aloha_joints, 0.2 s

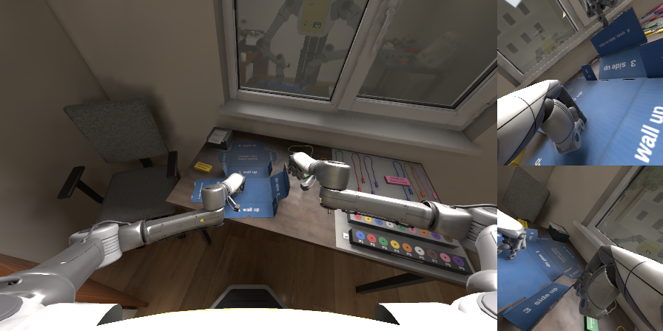R joints 33 59 -65 121 3 -46 69, 594 -180 137, 27 12 -96, 88 38 30, 0, tips 22 48 87, 19 51 134, 7 47 81, -11 43 72. L joints 29 33 -69 100 -11 -44 66, 586 32 16, 27 -14 -95, -84 45 -31, 0, tips 23 -48 87, 19 -52 134, 7 -47 81, -11 -44 71. Torso joints 770. Base. Head 0 49. Camera 131 -1 706, 66 0 -75, 0 -100 0
[0.498, 0.583, -1.198, 1.749, -0.191, -0.772, 1.151, 0.00, 0.023, -0.048, 0.087, 0.019, -0.052, 0.134, 0.007, -0.047, 0.081, -0.011, -0.044, 0.071, 0.571, 1.036, -1.128, 2.108, 0.057, -0.804, 1.205, 0.00, 0.022, 0.048, 0.087, 0.019, 0.051, 0.134, 0.007, 0.047, 0.081, -0.011, 0.043, 0.072, 0.770, 0.000, 0.000, 0.000, -0.001, 0.849]

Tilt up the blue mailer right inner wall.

[0.497, 0.576, -1.202, 1.733, -0.189, -0.767, 1.151, 0.00, 0.023, -0.048, 0.086, 0.018, -0.056, 0.136, 0.007, -0.047, 0.081, -0.011, -0.044, 0.071, 0.576, 1.054, -1.123, 2.114, 0.075, -0.795, 1.202, 0.00, 0.022, 0.048, 0.087, 0.018, 0.053, 0.135, 0.007, 0.047, 0.081, -0.011, 0.043, 0.071, 0.770, 0.000, 0.000, 0.000, 0.001, 0.849]
